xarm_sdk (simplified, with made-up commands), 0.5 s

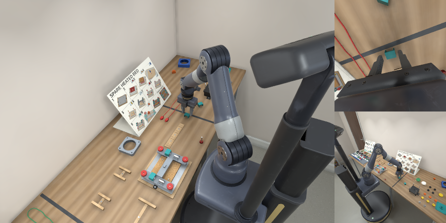R 403 -270 858, 1 0 -100, -100 6 -1, 44. Base. Camera 13 554 1753, 39 -60 -70, -87 -49 -6
arm.set_servo_cartesian([402.7, -270.2, 857.9, -179.5, -0.1, -93.6])
arm.set_gripper_position(340)
base.move(0.0, 0.0, 0.0)

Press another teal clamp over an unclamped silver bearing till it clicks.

arm.set_servo_cartesian([403.2, -268.0, 839.5, -179.5, -0.1, -93.6])
